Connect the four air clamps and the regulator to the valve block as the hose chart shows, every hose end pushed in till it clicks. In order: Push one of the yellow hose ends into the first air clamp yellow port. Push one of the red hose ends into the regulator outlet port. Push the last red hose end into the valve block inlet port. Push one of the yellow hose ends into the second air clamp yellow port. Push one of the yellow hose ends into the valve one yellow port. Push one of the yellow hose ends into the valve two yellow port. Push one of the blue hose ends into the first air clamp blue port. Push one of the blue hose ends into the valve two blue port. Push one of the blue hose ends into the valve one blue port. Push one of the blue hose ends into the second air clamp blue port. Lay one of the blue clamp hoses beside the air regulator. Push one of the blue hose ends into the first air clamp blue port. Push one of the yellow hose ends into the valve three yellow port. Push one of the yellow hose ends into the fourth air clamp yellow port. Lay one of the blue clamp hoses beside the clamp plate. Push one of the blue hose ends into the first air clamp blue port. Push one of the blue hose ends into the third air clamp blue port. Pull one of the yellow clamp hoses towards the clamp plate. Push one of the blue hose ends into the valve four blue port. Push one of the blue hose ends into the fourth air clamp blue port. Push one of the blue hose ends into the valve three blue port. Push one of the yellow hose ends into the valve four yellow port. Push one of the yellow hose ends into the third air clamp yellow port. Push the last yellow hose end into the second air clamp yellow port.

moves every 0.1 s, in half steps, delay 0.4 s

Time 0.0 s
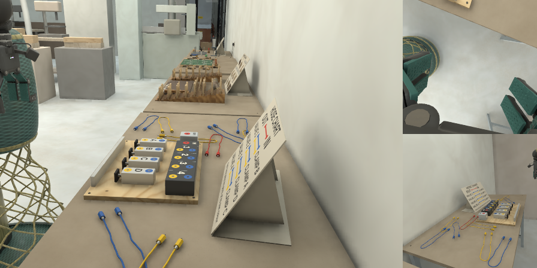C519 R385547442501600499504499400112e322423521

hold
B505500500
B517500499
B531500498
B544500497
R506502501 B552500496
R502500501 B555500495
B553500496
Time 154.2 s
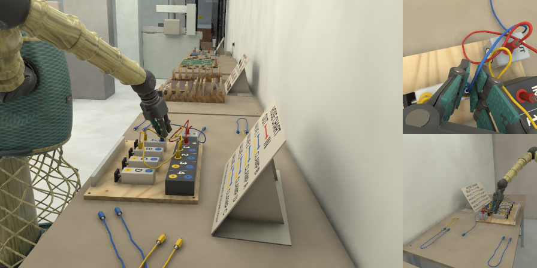C519 R468596548527586544585499448012e391490435

hold
hold
R498496499498500499513
hold
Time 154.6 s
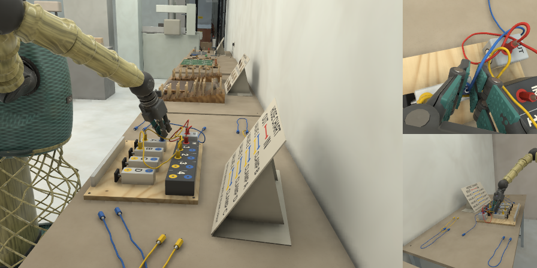C519 R468596548527586544585500448012e391490435

hold
R500500500499500502500
R500498500499500502505
R496488495
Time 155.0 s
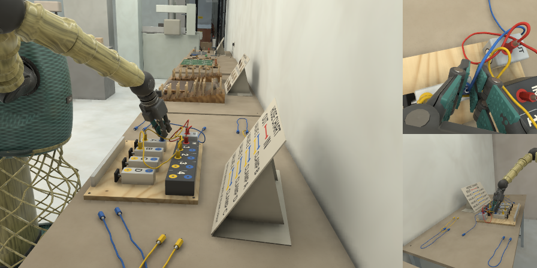C519 R468596548527586544585500448013e391490435

R491474488500502500500
R486450480497510501500
R488432481495520504500e455470493
R505438508491534506500e489446529
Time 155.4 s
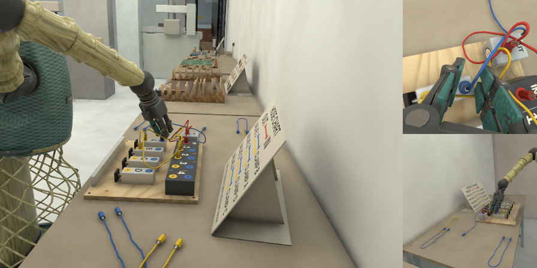C519 R468595547526586543585500448030e391489435

R521456534489546510500e528410581
R533468550489552510500e545388619
R535476554489556510500e548392632
R533480553491558511500
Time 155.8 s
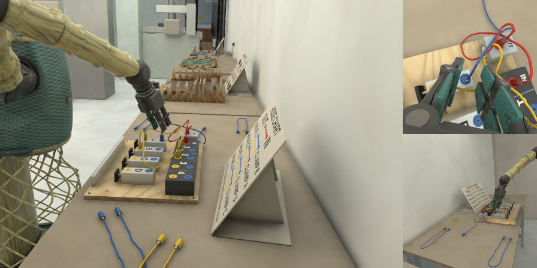C519 R466583544529587539579501439030e384483435

R537486555495562511500
R539490559495566511500
R538494561497568512500e544452642
R536496560498570511500e543470629
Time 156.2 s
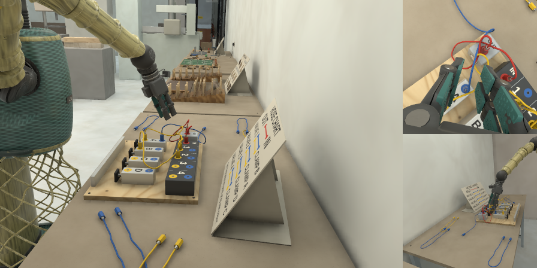C519 R471578552533592522554500416030e391466455

R536498557501570510500e541480621
R536500557502568508500e539488613
R534500559504568509500e537498605
R532502559504570509500e535506596
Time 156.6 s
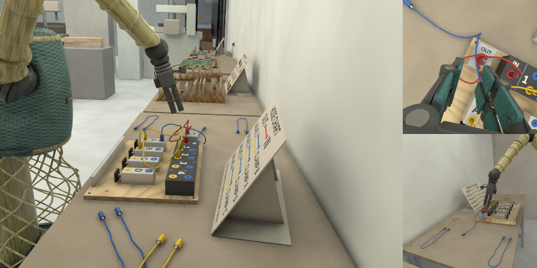C519 R480575565531595503509500400030e401451486

R533502558505570508500e531512587
R530502558507568507500e529514579
R529502560509568505500e525516574
R527502559509568505500e524516571
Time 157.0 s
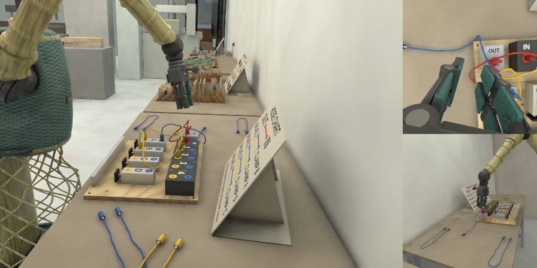C519 R487575577521597490458500409030e409449511

R527506559510568504500e522520567
R528510562509568501500e521522565
R526530565509568501500e525530570
R526550565507564500524e528536573
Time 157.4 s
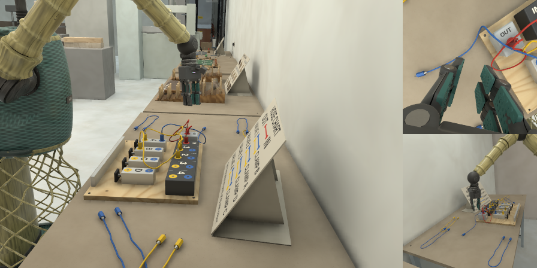C519 R494575590509599487418500443030e416452529

R523568554504550500500e532542566
R518576544503536499500e531544557
R514578534501528498500e528544550
R511574528501522498500
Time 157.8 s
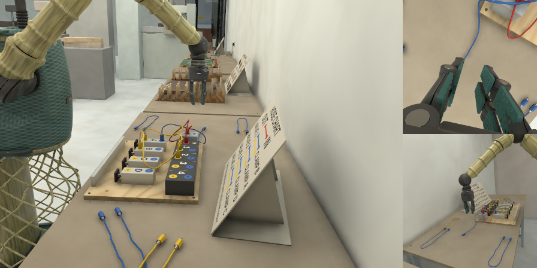C519 R501580605500600492400500497030e423459548

R510556522501516498500
R506536513501510498500
R500516507
hold
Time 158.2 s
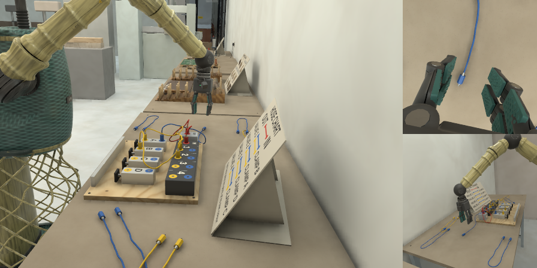C519 R504594614498600493403499523054e428467557

hold
R501510498500500500476
R501522498
R499536497
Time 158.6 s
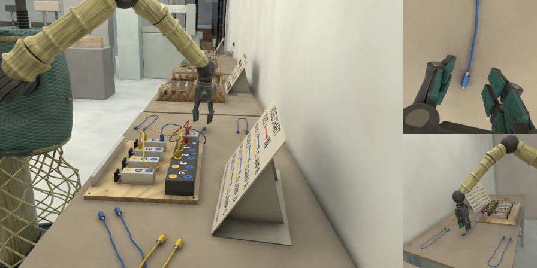C519 R506603617498600494405500531054e431472563

R499540497e513520501
R499534497e513520501
R501524498e508514502
R500516500e505508503
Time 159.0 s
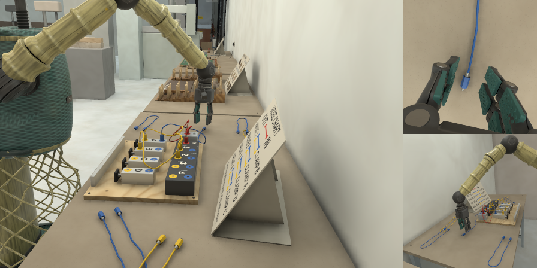C519 R506605617498600494405500531033e432473563

R499512502e503506502
hold
hold
R500500500500500500478
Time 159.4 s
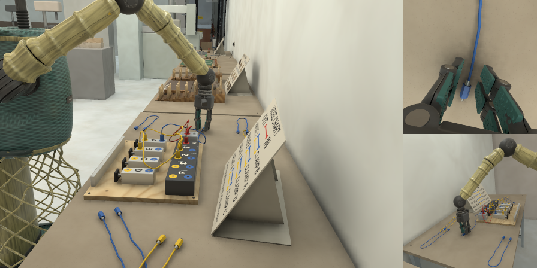C519 R506612616498600494405500531030e434477564

hold
hold
hold
hold
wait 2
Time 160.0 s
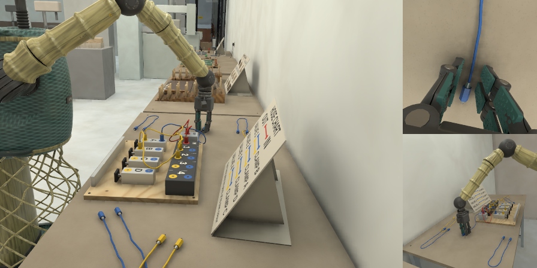C519 R506614616498600494405500531030e435478564

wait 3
R498486499500498500500
R500470493500492500500
R506450471498470499500
R512440446497448501500e494468433
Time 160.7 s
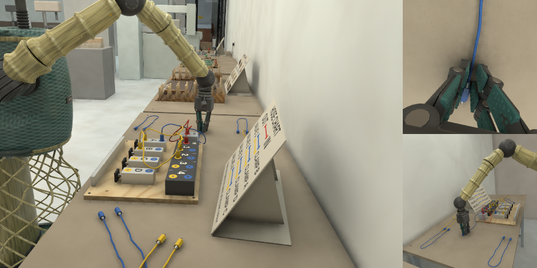C519 R506614616498600494405500531013e435478564

R514442431497436501500e497472416
R513456428493430500500e497478421
R515468429489428498500e496482434
R513474433488428497500e492482444
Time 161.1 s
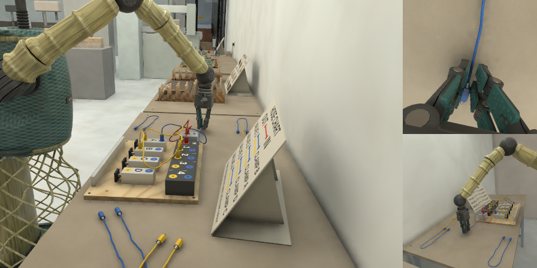C519 R507606612500600493401501515013e433473556

R513482433487430494500e487482448
R511488432486430492500e485480448
R510490434487430487500e481478446
R507494434488430485500e478476444
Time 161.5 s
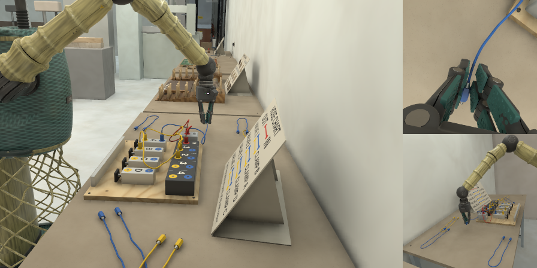C519 R509598599504599489405501470013e432469544

R505496435491430485500e475476438
R505496435492430483500e473478429
R503498434494432482500e473482418
R503496434497432482500e471488405
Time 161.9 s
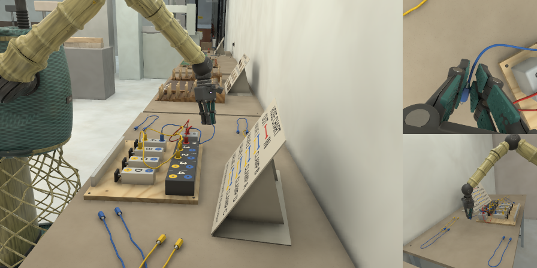C519 R512595584517597485433501426013e429465532

R501496433500430481500e470500388
R500498432502432482500e470512376
R499500436505440484500e472516389
R499500443506448487500e473522399
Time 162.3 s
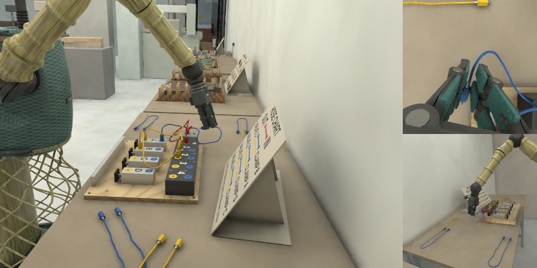C519 R513594568538593495486500401013e422460511

R499500448505452489500e474540386
R500502442504458490500e474562367
R502506431505464491500e470582357
R498508431506472494500e464582368
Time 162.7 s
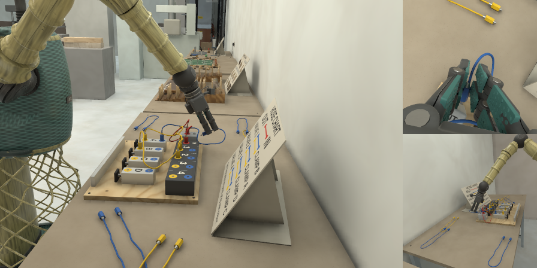C519 R513594555546588514529501404013e418462493

R488508436e462556404
R476504448
R468498464
R468490476
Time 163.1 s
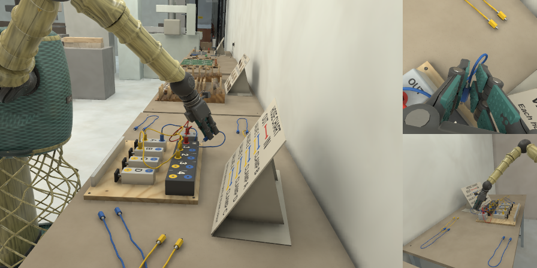C519 R513595540545583533559500419013e409478459

R472482481
R474482482497500505500
R477486488
R486486496
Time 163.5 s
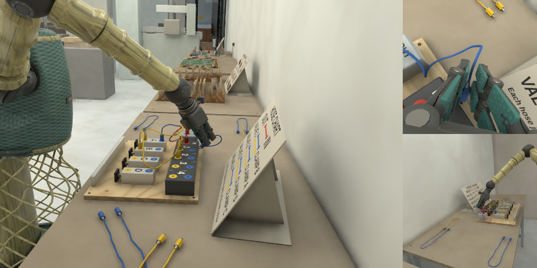C519 R509596531545582536562500422013e403481450

R493478500
R491468495500496504500
R490464478501486503500
R490472459500474500500
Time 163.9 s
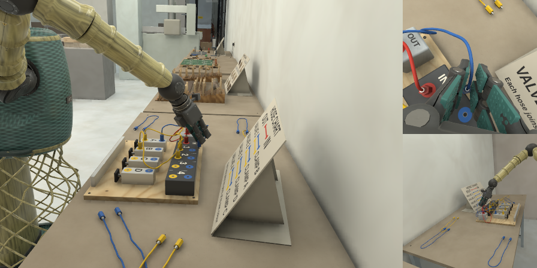C519 R505592527545582535562500422013e397480447

R487486448500462500500
R486492447500454500500
R484496446502448501500e474602439
R483500447502450501500e482584456
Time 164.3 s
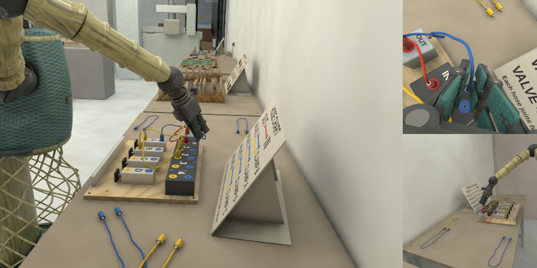C519 R503586523541583538568500426012e390488436

R485506448502458501500
R489508456500470500500
R493508470500484500500
R496506484498494499500
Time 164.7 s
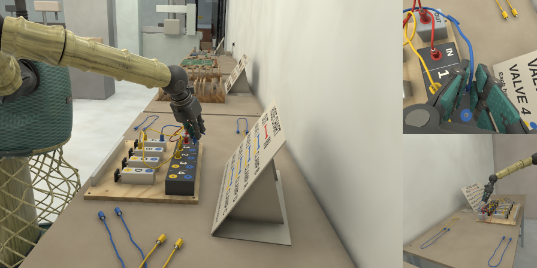C519 R500584513528583548586500450012e385504425

R499502495498498499500
R500500500
hold
hold
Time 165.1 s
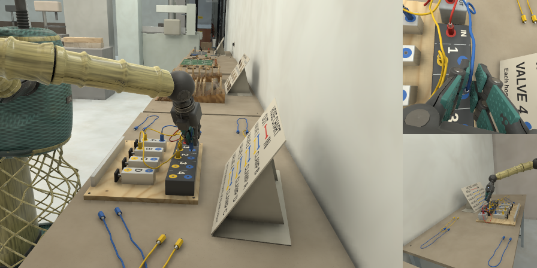C519 R497586503516582554596501471012e382514420

hold
hold
R500498504
hold
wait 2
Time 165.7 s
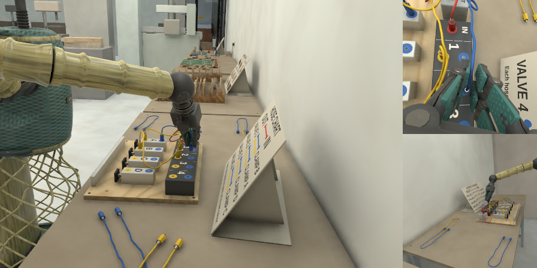C519 R497586502516583554596500472012e382514420

R498508499497500501500
R499516497495500501500
R499518497495500501500
R500516500496500502500
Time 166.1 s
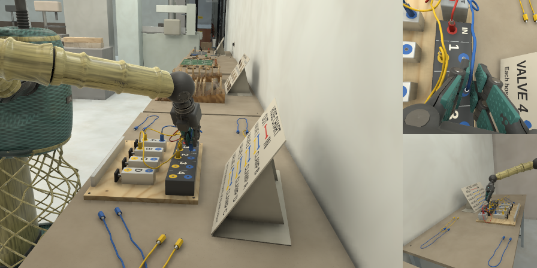C519 R497586503516583554596500472012e382514420

R499514502
R499512502
R499514502496500500500
R499520502495500501500
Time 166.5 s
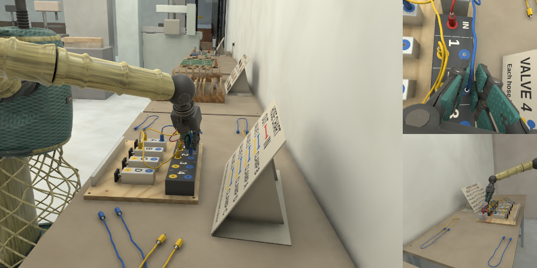C519 R497590502515585551596500472012e384513421

R501524503493500503500
R499528502
R499526497507500500500
R497514493516500496500
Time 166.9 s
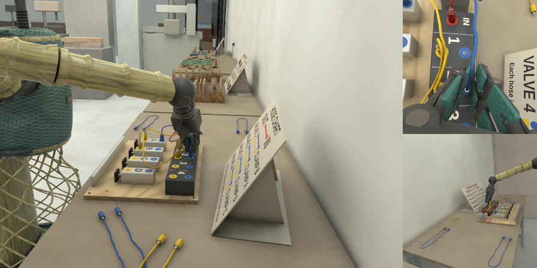C519 R497592502515586549596500472012e384513421

R496510495510500499500
R498504499499500502500
R498500503493500503500
R498496503495500501500
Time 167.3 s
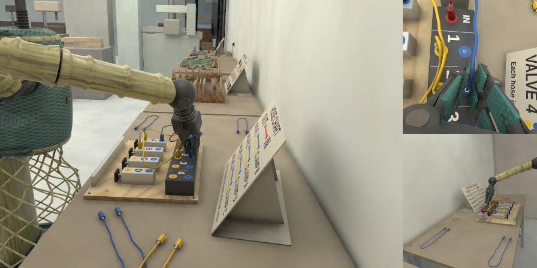C519 R497593502515585551596500472012e385513421

hold
hold
R497506501
R497516501
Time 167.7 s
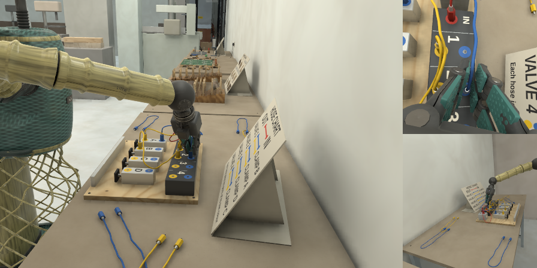C519 R497593502515585551596500472012e384514420

R497520501
hold
R498512499e503510499
R498506499501500503513
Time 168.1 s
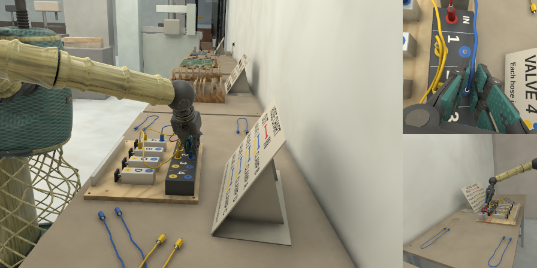C519 R497593502516585551596499472012e384514421

hold
R499502502
hold
R499494502500500500505
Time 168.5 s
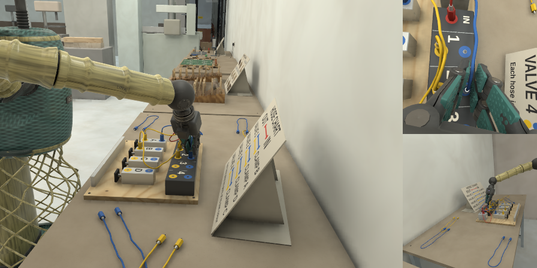C519 R497593502515585551596499472012e384514421

R497482493
R496464484
R501442472497500501500
R515428476492498502500
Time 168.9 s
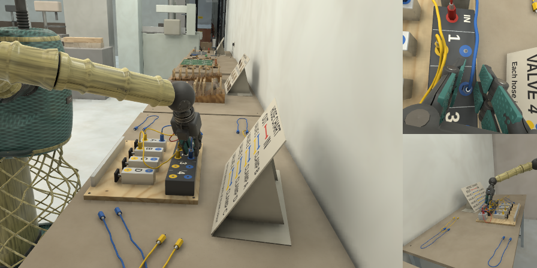C519 R497594502515585551596500472028e384515421

R547436512486496503500e546462535
R579452551482496506500e592448568
R594472583480496506500e619438596
R593480604480494506500
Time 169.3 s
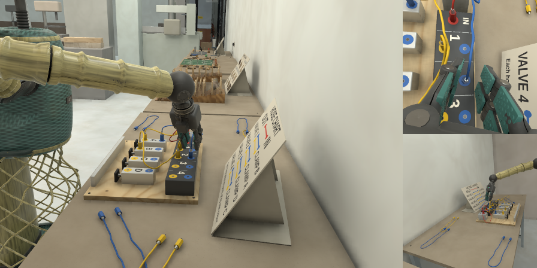C519 R497585497515585550596500472030e381513420

R587490614481494505500
R584496619480496502500
R580502622480496502500e603474631
R576502624483496501500
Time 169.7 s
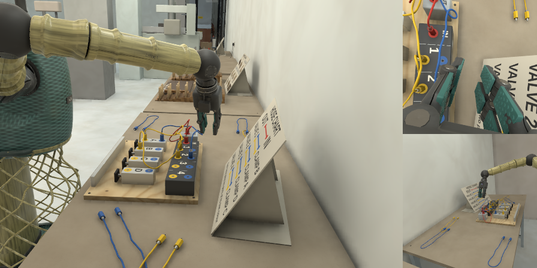C519 R514576509509591539597501475030e398503433

R571504625486494501500
R564502628486494501500
R560502633486496501500e572510640
R556502635488496500500
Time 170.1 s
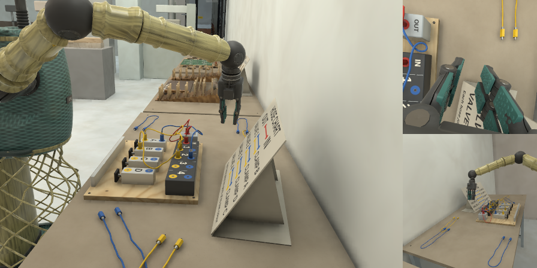C519 R534575537504597525598501479030e427493468

R550504634490494501500
R544502635491494499500
R540502637491496499500e539538643
R539506636491496499500e533552645
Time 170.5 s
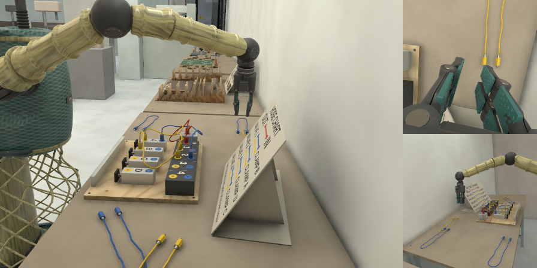C519 R545575562502599516598501483030e440494490

R532524625494496499500
R523546608497496498524
R513566583497496498500
R506578562
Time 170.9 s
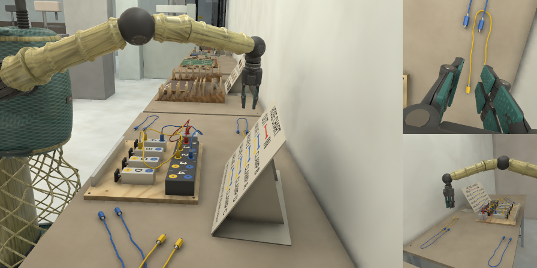C519 R555575590500600510599501486030e450500521

R501580548
R498578541500498500500
R498562534
R500542523
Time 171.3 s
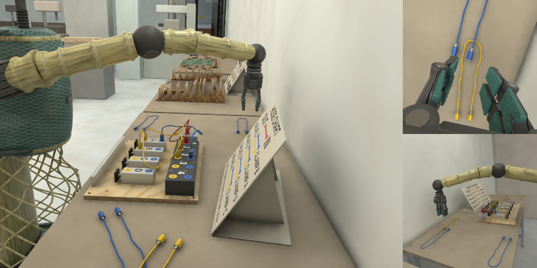C519 R559586612500600506599501489054e455514547

R500520512499500497500
hold
hold
hold
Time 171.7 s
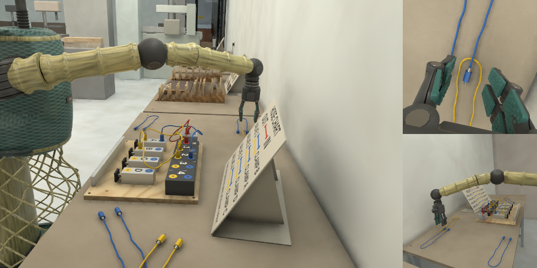C519 R559601620499600506600501491054e456525556

hold
hold
hold
R499500497
hold
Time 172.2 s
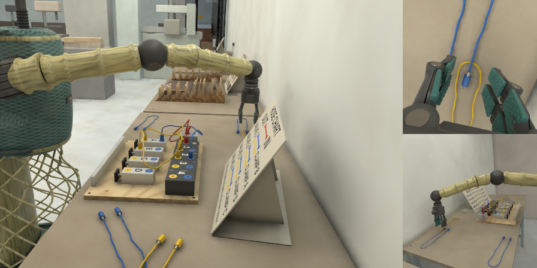C519 R559603621500600506600500491054e456526557

hold
hold
R496510502503500499482
R495522501507500500500e506506478
R493532500507500500500e506512471
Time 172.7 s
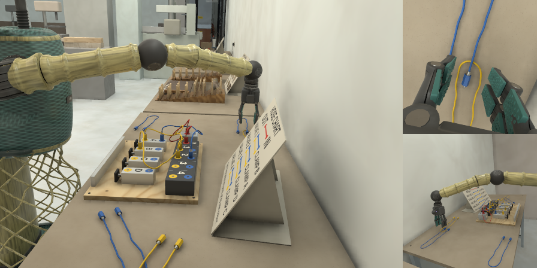C519 R559603620500600506600500490054e456526557

R493538503507498500500
R496534502505498499500
R499524502503500499500
R500516500
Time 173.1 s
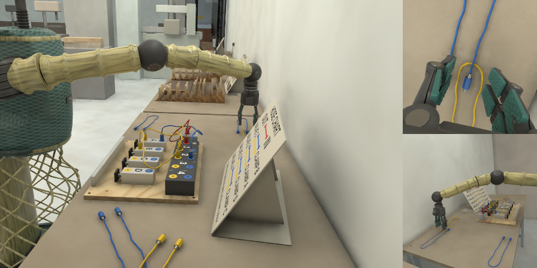C519 R558607620501600510600500490054e457527553

R499512502500500500470
R502506501
R503502499
R505502499
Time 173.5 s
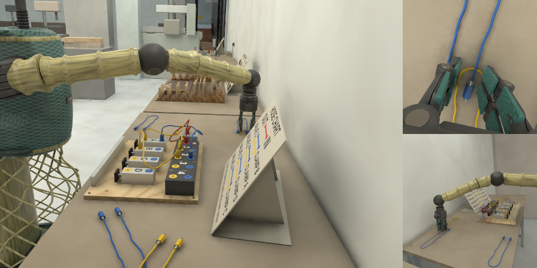C519 R558612621501599512600500491036e458529551

hold
hold
hold
hold
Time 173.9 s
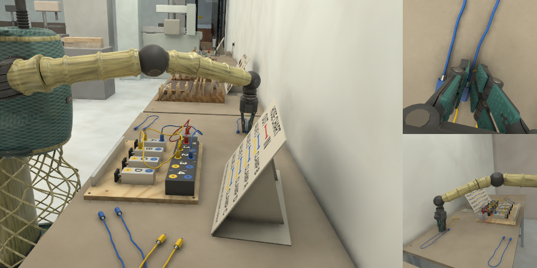C519 R558613621501599512600500491013e458530552

R500486500
R492472498
R464458485503496499500
R433450475504490500500
R413450463507488500500e483406386
R396462460512486503500
